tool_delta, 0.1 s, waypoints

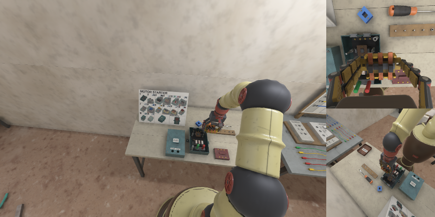R 356 820 526, -1 100 0, 99 1 -10, 97. Base. Camera 972, 0 75 67, 100 0 0

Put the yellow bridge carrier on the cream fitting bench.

R483607535499500500488 B500501500
